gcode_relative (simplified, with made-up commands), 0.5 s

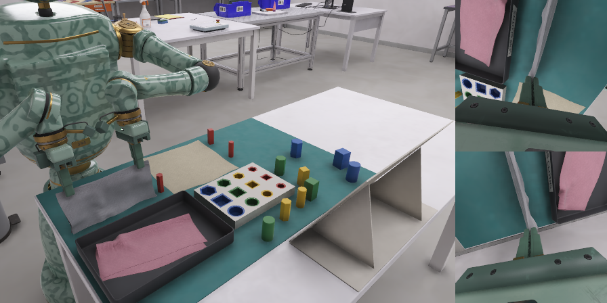R 433 -136 868, 19 0 -98, 98 -1 19, 2. L 435 56 869, 20 0 -98, -98 1 -20, 2. Base. Camera 1198 -311 1367, -64 59 -49, 67 74 1

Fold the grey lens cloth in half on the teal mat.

T1 G91 G1 X-31.0 Y0.9 Z-23.4 A0.1 B-2.3 C0.0 S2.6
T2 G91 G1 X-30.4 Y0.7 Z-24.4 A0.0 B-1.9 C0.0 S2.8
